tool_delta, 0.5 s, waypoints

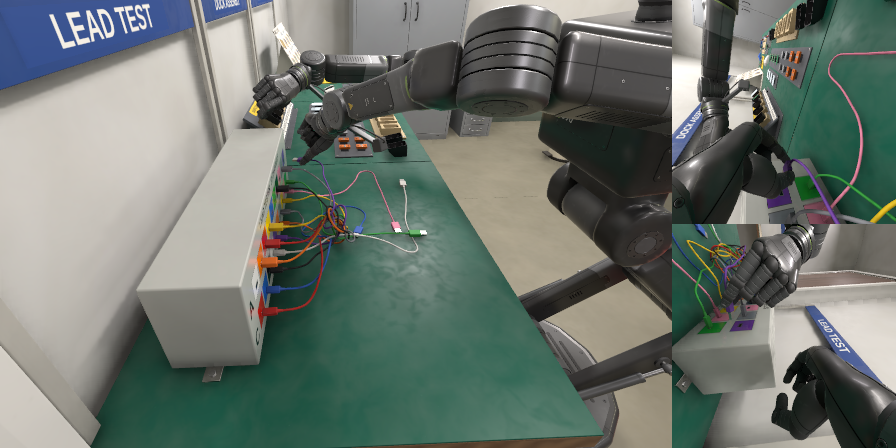R -199 269 864, -77 57 -30, 8 -38 -92, 6, tips 17 32 106, 18 62 108, 6 43 74, -10 40 66, -21 39 59. L -78 338 775, -61 78 12, -11 7 -99, 2, tips 14 -35 124, 17 -59 125, 7 -45 63, -10 -43 56, -22 -41 51. Base. Camera 431, -1 56 83, 100 2 0

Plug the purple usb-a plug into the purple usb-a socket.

R500500500500500500499t500499500i500500500m500500500r500500500l500500500 L488510505490497478498t506471488i504528487m500500500r500500500l500500500 B500500500
